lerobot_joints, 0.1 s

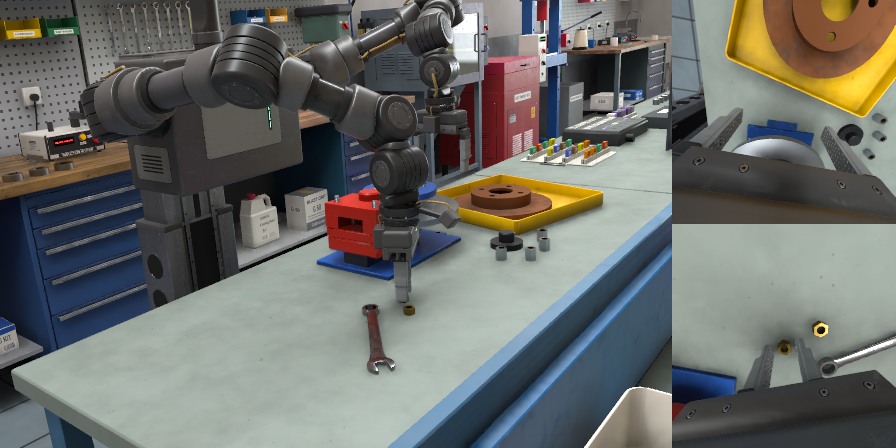R joints 104 2 -128 75 -56 23 -42, 593 -88 21, -1 0 -100, 46 -89 0, 32. L joints 125 48 -120 129 -74 16 73, 421 323 142, 0 0 -100, 100 -7 0, 110. Torso joints 710. Base. Camera 1210 -950 459, -63 72 -29, 76 64 -7
{"right_j1.pos": 104.0, "right_j2.pos": 1.8, "right_j3.pos": -128.1, "right_j4.pos": 75.5, "right_j5.pos": -56.5, "right_j6.pos": 22.7, "right_j7.pos": -41.7, "right_grip.pos": 29, "left_j1.pos": 125.0, "left_j2.pos": 48.2, "left_j3.pos": -119.9, "left_j4.pos": 128.6, "left_j5.pos": -73.6, "left_j6.pos": 16.0, "left_j7.pos": 72.9, "left_grip.pos": 100, "t1.pos": 710.1, "forward.pos": 0.0, "left.pos": 0.0, "turn_left.pos": 0.0}

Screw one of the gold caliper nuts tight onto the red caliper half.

{"right_j1.pos": 103.4, "right_j2.pos": 1.8, "right_j3.pos": -128.3, "right_j4.pos": 75.3, "right_j5.pos": -56.2, "right_j6.pos": 22.2, "right_j7.pos": -41.7, "right_grip.pos": 29, "left_j1.pos": 125.0, "left_j2.pos": 48.3, "left_j3.pos": -119.9, "left_j4.pos": 128.6, "left_j5.pos": -73.6, "left_j6.pos": 16.0, "left_j7.pos": 72.9, "left_grip.pos": 100, "t1.pos": 710.1, "forward.pos": 0.0, "left.pos": 0.0, "turn_left.pos": 0.0}
